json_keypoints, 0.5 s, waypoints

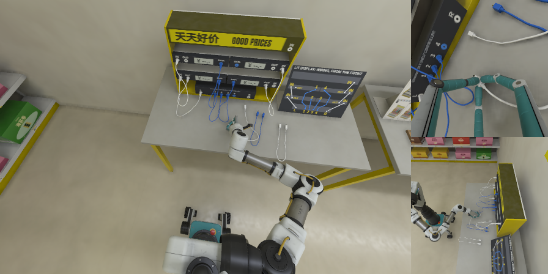R 754 -99 30, 77 4 -63, -63 -3 -77, 7, tips 0 -7 198, 9 4 200, -12 5 199. Base. Camera 147 2 961, 45 7 -89, 14 -99 0
{"arm": {"points": [661.9, -103.6, 106.2, 762.9, -98.4, 40.3, 746.0, -99.2, 19.7], "thumb": [0.0, -6.6, 198.1], "index": [8.7, 3.8, 199.6], "middle": [-12.3, 4.9, 199.0]}, "base": [0.0, 0.0, 0.000]}

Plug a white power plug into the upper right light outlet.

{"arm": {"points": [661.7, -100.3, 167.3, 765.7, -97.7, 105.2, 744.9, -99.3, 79.3], "thumb": [0.0, 6.4, 193.1], "index": [-16.8, -7.3, 187.5], "middle": [12.9, -6.2, 187.9]}}
